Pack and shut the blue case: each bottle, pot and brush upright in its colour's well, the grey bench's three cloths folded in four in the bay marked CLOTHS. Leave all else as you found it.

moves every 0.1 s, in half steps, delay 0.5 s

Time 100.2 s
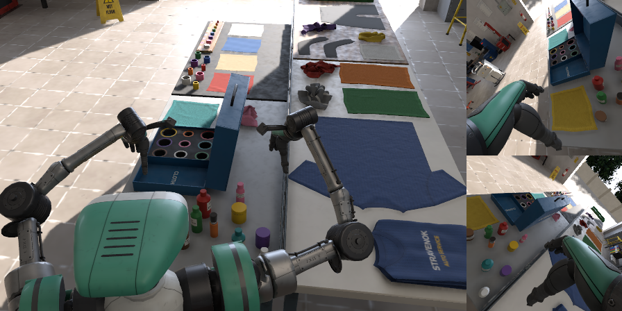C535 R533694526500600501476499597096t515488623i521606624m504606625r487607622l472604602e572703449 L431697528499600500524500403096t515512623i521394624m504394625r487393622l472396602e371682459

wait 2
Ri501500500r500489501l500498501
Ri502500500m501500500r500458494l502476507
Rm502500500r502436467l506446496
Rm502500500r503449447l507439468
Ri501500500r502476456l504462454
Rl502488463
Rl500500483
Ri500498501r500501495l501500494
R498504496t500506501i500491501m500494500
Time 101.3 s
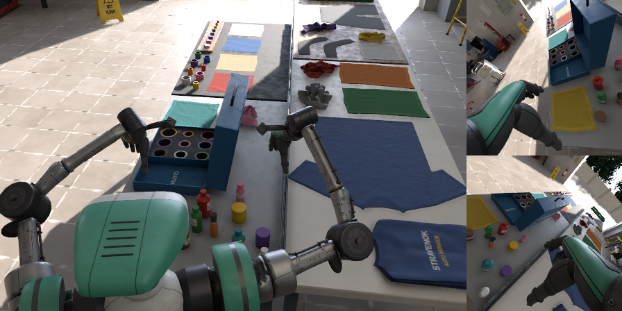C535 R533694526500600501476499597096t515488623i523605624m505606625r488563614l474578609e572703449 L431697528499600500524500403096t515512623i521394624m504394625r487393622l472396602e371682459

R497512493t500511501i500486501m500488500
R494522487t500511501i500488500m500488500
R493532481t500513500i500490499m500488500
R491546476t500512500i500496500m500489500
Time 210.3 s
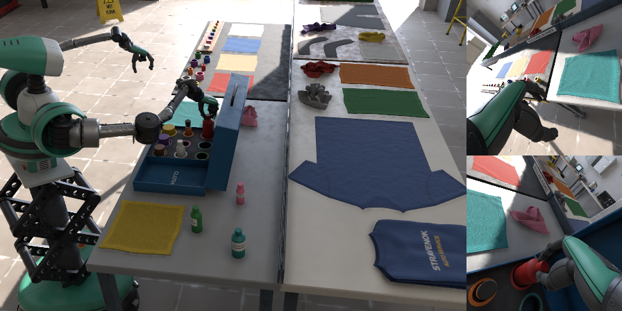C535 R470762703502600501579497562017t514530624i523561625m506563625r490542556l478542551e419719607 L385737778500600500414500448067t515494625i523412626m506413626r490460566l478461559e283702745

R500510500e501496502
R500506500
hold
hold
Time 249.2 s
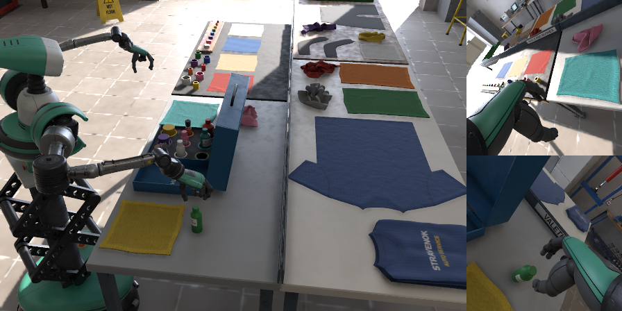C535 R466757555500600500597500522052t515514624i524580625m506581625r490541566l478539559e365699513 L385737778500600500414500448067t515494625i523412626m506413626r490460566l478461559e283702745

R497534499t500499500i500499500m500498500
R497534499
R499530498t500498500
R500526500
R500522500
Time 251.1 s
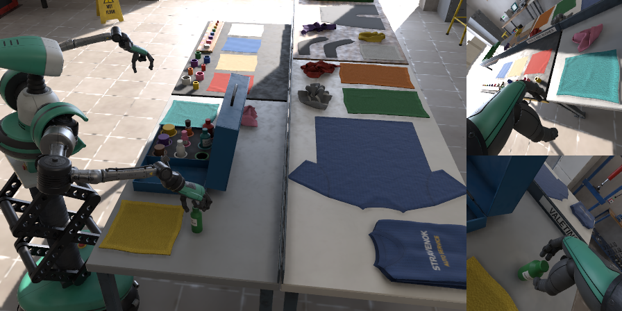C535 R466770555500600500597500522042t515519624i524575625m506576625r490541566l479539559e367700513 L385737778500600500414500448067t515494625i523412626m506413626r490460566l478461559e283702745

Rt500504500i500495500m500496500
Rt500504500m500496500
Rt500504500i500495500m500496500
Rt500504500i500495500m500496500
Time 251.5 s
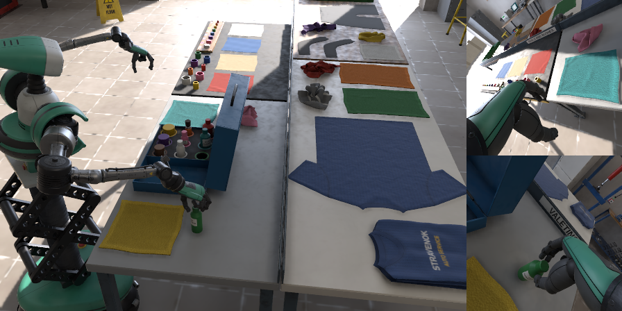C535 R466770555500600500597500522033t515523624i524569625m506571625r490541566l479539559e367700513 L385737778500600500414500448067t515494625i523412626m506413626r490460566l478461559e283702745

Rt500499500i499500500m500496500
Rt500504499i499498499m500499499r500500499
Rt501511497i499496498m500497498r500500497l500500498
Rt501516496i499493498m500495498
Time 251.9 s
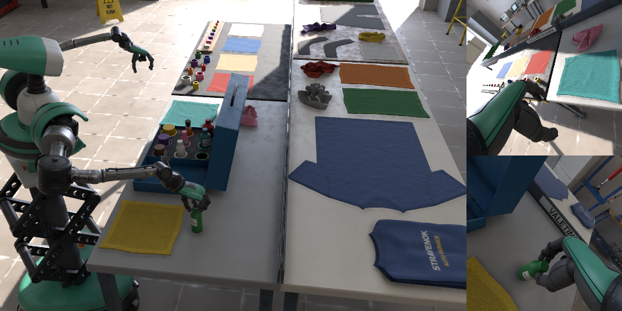C535 R466770555500600500597500522023t515527624i524564625m506566625r490541566l479539559e367700513 L385737778500600500414500448067t515494625i523412626m506413626r490460566l478461559e283702745

Rt501512497i499494499m500496499r500500497l501500497
Ri499494498m500494498r500500497
Rt500511497i499493498r500500497l501500498
Rr500500497l500500498
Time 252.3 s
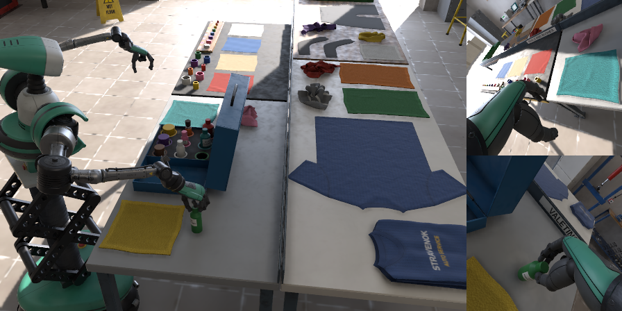C535 R466770555500600500597500522020t515528625i524562625m506563625r490541566l479539559e367700513 L385737778500600500414500448067t515494625i523412626m506413626r490460566l478461559e283702745

Rt501512496r500500497l500500498
R498494501t501513496l500500498
R497486504r500501497l500501498
R497474508i499493498m500493497l500501498
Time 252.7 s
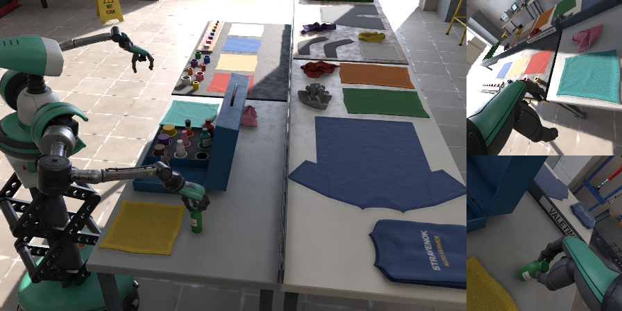C535 R466770555500600500597500522018t516530624i524562625m506564625r490540563l479539557e367700513 L385737778500600500414500448067t515494625i523412626m506413626r490460566l478461559e283702745

R496466511t501514496
R494454516t501515496r499501498l500501499
R491444524t501516495i498492497m500492497l500501499
R486444540500498500500r500501499
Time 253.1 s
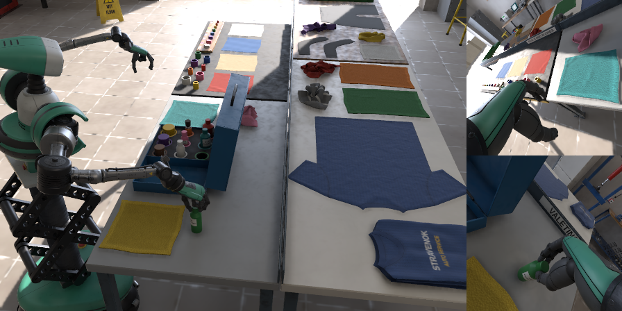C535 R466770555500600500597500522017t515530624i524561625m506564625r490540559l479539554e367700513 L385737778500600500414500448067t515494625i523412626m506413626r490460566l478461559e283702745

R480450560500492500500r500502499l500501499
R477462577500488500500e517508503
R474476585500488500500
R474484590500488500500
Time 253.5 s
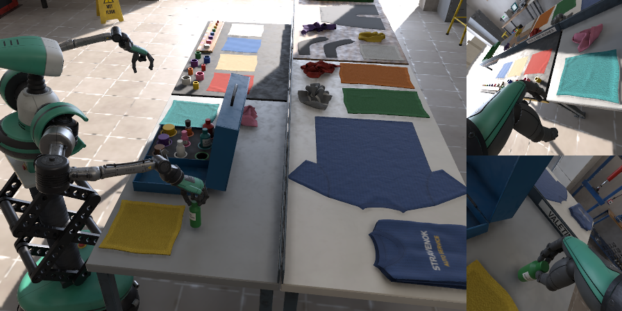C535 R465763557500600500597500522017t515530624i524561625m506564625r490541557l479541552e366700513 L385737778500600500414500448067t515494625i523412626m506413626r490460566l478461559e283702745

R476486589500486500500
R478486590500486500500
R486490591500488500500
R493492592500488500500
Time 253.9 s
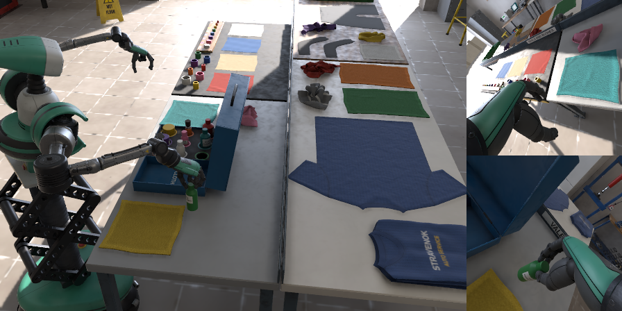C535 R461753569501600499596500527017t515530624i524561625m506564625r490543556l478542551e367700513 L385737778500600500414500448067t515494625i523412626m506413626r490460566l478461559e283702745

R502494592500490500500
R509498593502492499500
R513500593502492499500
R513498593500490500500
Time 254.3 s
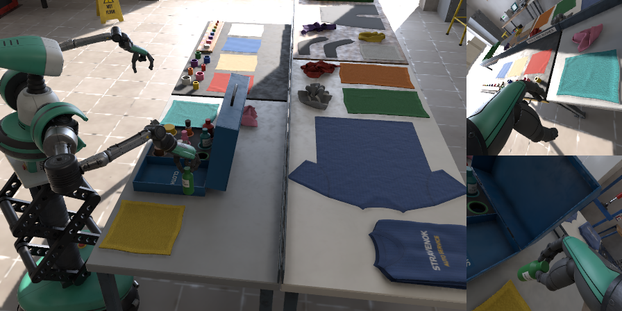C535 R456750588501600499593499536017t515530624i524561625m506564625r490543555l478542551e375701516 L385737778500600500414500448067t515494625i523412626m506413626r490460566l478461559e283702745

R513500593500490500500
R515500592502492499500
R514498591502492499500
R512498592499492498500e552516573
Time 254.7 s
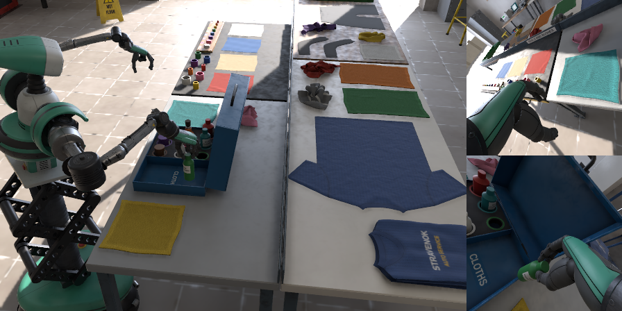C535 R456749608501600500590499543017t515530624i524561625m506564625r490543555l478542551e391705523 L385737778500600500414500448067t515494625i523412626m506413626r490460566l478461559e283702745

R512500592499492498500
R514498591502492499500
R513498587502492499500
R511506570502494499500
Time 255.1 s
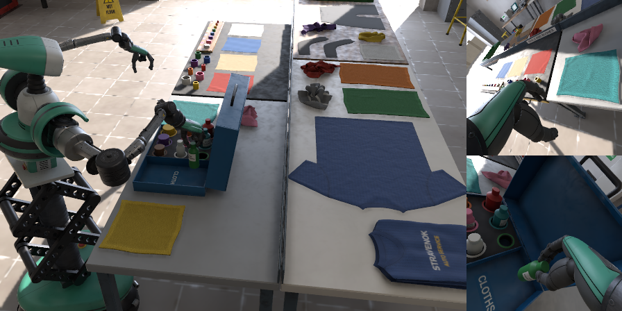C535 R459749629501600500587500549017t515531624i524561625m506564625r490543555l478542551e406711537 L385737778500600500414500448067t515494625i523412626m506413626r490460566l478461559e283702745

R507520548500496500500
R503528525i499493498
R502526508501498497500
R500516500
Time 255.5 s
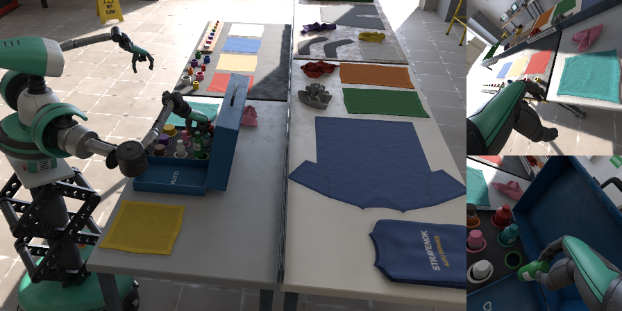C535 R462749649501600500584500554017t515531624i524561625m506564625r490543555l478542551e417714553 L385737778500600500414500448067t515494625i523412626m506413626r490460566l478461559e283702745

R499506498
hold
hold
R500506500
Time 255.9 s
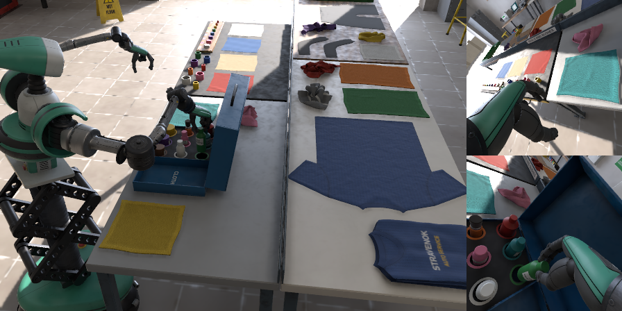C535 R464753660500600499582500557017t515531624i524561625m506564625r490543555l478542551e420717564 L385737778500600500414500448067t515494625i523412626m506413626r490460566l478461559e283702745

R500516500
R500518500
R501516502
R499514503
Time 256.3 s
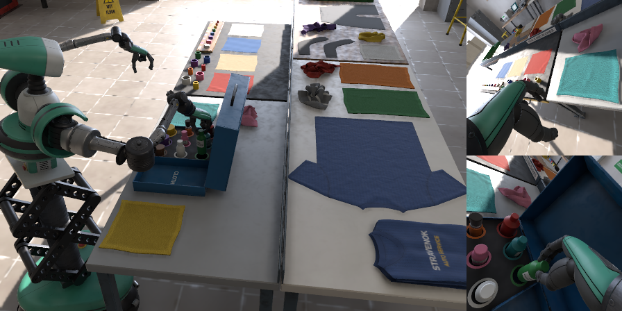C535 R464755660501600500582499558017t515531624i524561625m506564625r490543555l478542551e420717563 L385737778500600500414500448067t515494625i523412626m506413626r490460566l478461559e283702745

R498514501
R499514498
R499514498
R500514500
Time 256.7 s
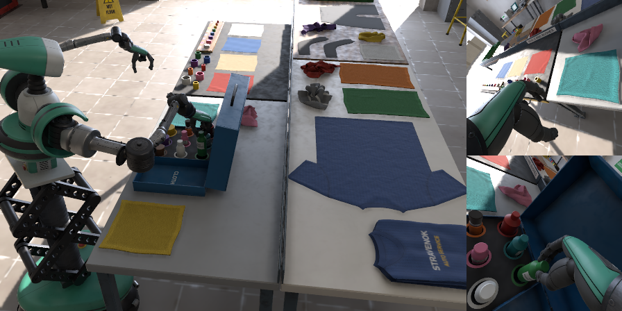C535 R464758660502600500582499558017t515531624i524561625m506564625r490543555l478542551e420718563 L385737778500600500414500448067t515494625i523412626m506413626r490460566l478461559e283702745

R500514500
R500514500
R500514500
R500514500
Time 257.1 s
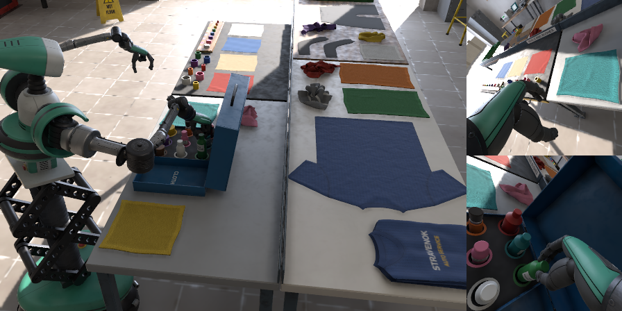C535 R464761661501600500582499558017t515531624i524561625m506564625r490543555l478542551e420719563 L385737778500600500414500448067t515494625i523412626m506413626r490460566l478461559e283702745

R499514498
R499514498
R500512500
R500506500
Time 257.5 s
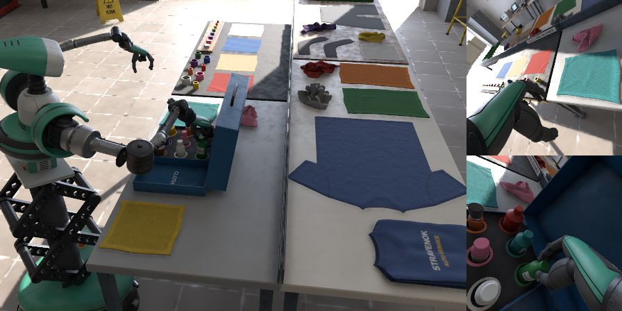C535 R464765661501600500582499558017t515531624i524561625m506564625r490543555l478542551e420721563 L385737778500600500414500448067t515494625i523412626m506413626r490460566l478461559e283702745

hold
Rt502515495m499491496
hold
Rt502511497i499495499m500493498
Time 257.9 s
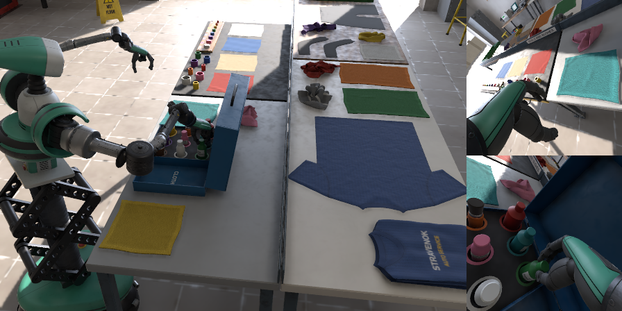C535 R464768660501600500582499558017t515531624i524561625m506564625r490543555l478542551e419722563 L385737778500600500414500448067t515494625i523412626m506413626r490460566l478461559e283702745

Rt500504499i500498499m500498499
R502498499t499500500i500501500m501501500
Rt499499500i500502500m500502500
R500498500t500499500i500502500m500502500
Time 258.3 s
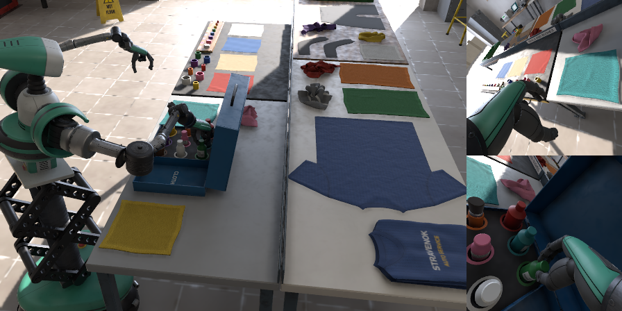C535 R464769661502600500582499558017t515531624i524561625m506564625r490543555l478542551e419722563 L385737778500600500414500448067t515494625i523412626m506413626r490460566l478461559e283702745

Rt500498500i500503500m500503500
Rt500495500i500507500m500505500r500499501l500499501
Rt500489500i500511500m500509500r500499502l501497503
Rt500491500r500498506l501498505
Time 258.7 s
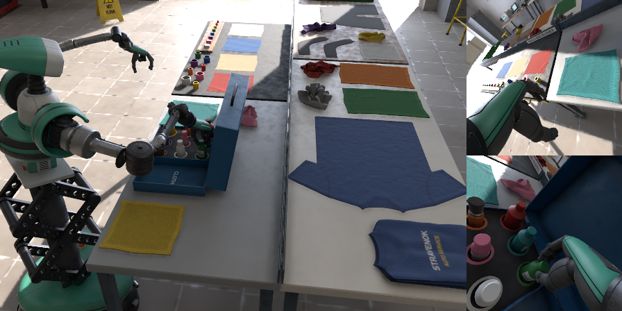C535 R464768661502600500582499558019t516529624i524562625m506564625r490543555l478542551e419722563 L385737778500600500414500448067t515494625i523412626m506413626r490460566l478461559e283702745

Rt500495500r500499504l500499503
Rr500499506l500501504
Rr500499505l501499504
Rr500499505l501499504
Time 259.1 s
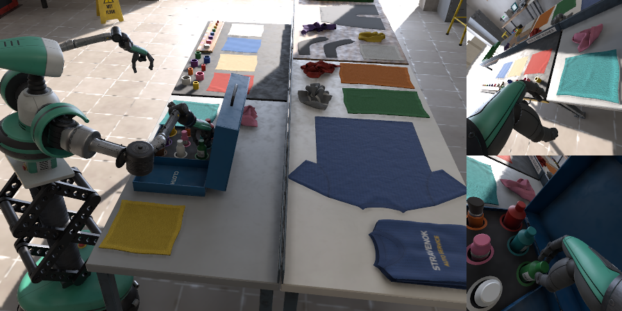C535 R464768661501600500582499558025t515527624i524566625m506568625r490543556l478542551e419722563 L385737778500600500414500448067t515494625i523412626m506413626r490460566l478461559e283702745

R500498500t500498500i499503500m500503500r500500502 L499500498t500498500i500501500m500503500
R500490500t500495500i499506500m500505500r500500501 L501500493t500496500i500503500m500505500
R500480500 L504502485500502500500
R499468498i500503500e501484502 L506502475500504500500t500496500i500503500m500504500
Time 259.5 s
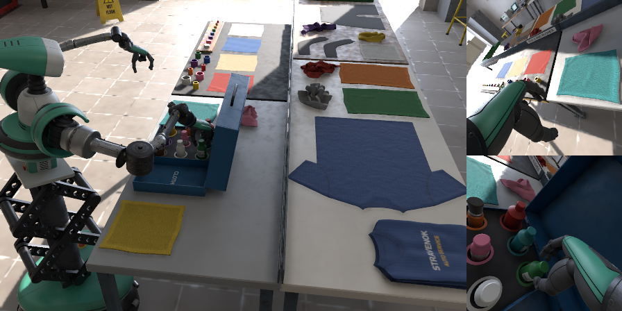C535 R464768661501600500582499558042t515518624i524575625m506575625r490541561l478540555e419722563 L385737778500600500414500448067t515494625i523412626m506413626r490460566l478461559e283702745

R497458499498500501500e503482505 L509504467500504500500t500496500i500503500
R493444503e504482509 L511506457500506500500t500496500i500504500
R486442509500498500500e505482506 L514510449500508500500t499500500i500499500m500501500
R471444523500488500500 L518508440500508500500t500495500i500502500m500504499r500500499l501500499
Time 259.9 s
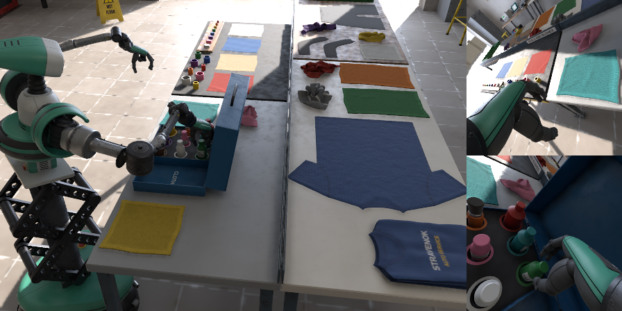C535 R464768661502600500582499558046t515517624i524577625m506578625r490540566l479539559e419722563 L385737778500600500414500448063t515493625i523413626m506415626r490460566l478461559e283702745

R453458536501478502500 L521508432500510500500t500499500m500500499r500500501l501500500
R442470545501472502500 L519508433500510500500t500495499m500502499r499500500
R440480546500472500500 L517508439500508500500t500501500m500498501r500500501l500500501
R447486538500476500500 L513508447500506500500m500499501
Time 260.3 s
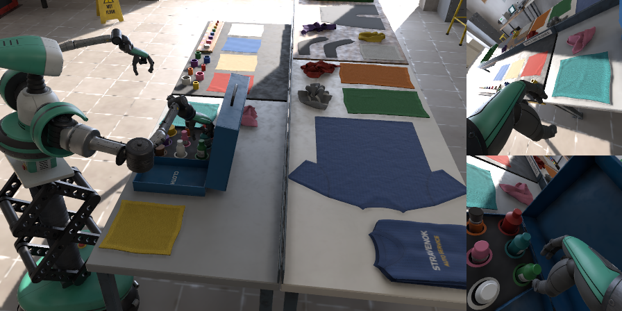C535 R464759661501600499582499557052t515514624i523580625m506580625r490540566l479539559e420718564 L387738771499600500413499451055t515488625i523417626m506419626r490460566l478461559e283702745

R457490531501482502500 L512506459500506500500m500499500
R469492524501488502500 L508504470
R480494514501492502500 L506502480498504501500
R490496507 L502500490
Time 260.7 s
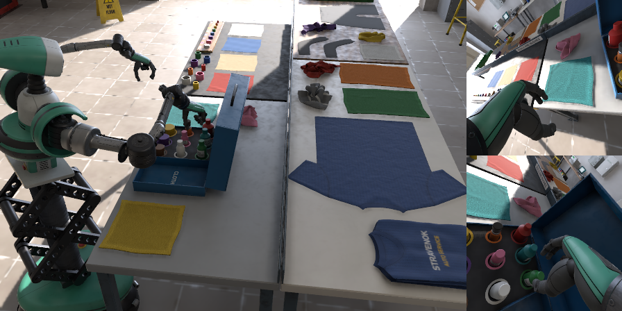C535 R455749668501600500573499568052t515514624i523580625m506580625r490540566l479539559e421716567 L391740757500600500409500458050t515485625i523419626m506421625r490460566l479461559e284703745

R496498502500498500500
R500500500
hold
L500500500
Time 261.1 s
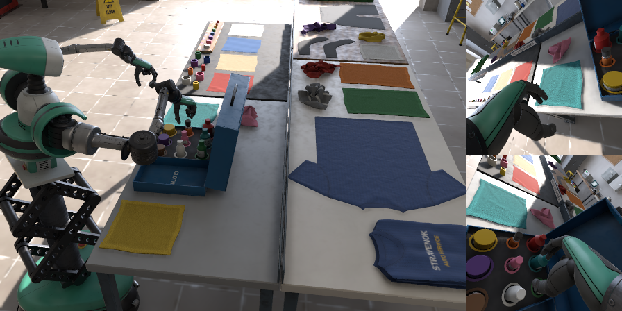C535 R446747675501600500563500578052t515514624i523580625m506580625r490540566l479539559e422716571 L393742748500600501408500461052t515486625i523419626m506420625r490460566l479461560e286703745

hold
hold
L500502500
hold
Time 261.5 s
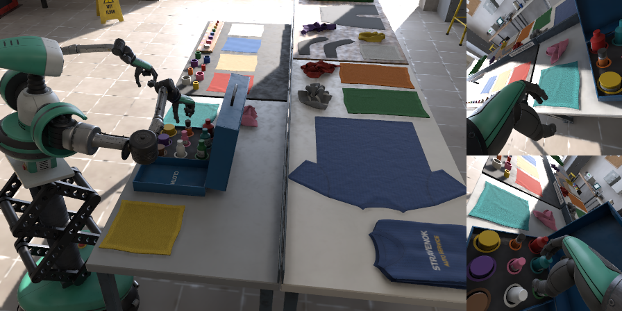C535 R444747676500600500561500579052t515514624i523580625m506580625r490540566l479539559e422716572 L393742747499600500407499462052t515486625i523419626m506420625r490460566l479461560e287703745

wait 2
B499499497
B495497489
B490494478
B485490467
L498494492502500499500 B480487456
